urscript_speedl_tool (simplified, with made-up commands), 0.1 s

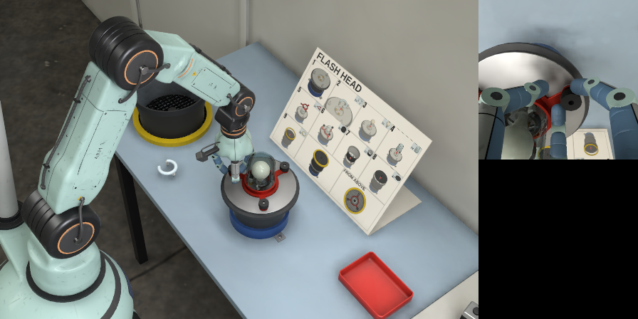R -13 1254 1065, 0 100 0, -9 0 100, 28, tips 0 -21 147, 20 13 148, -18 11 147. Base. Camera 1408, 0 75 66, 100 0 0

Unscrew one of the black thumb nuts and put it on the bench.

speedl(in_tool([-0.009, 0.059, 0.004, 0.00, 0.00, 0.00]), a=5)
rq_move(207)
set_thumb([0.000, 0.000, 0.000])
set_index([0.000, 0.000, 0.000])
set_middle([0.000, 0.000, 0.000])
set_base([0.000, 0.000, 0.00])
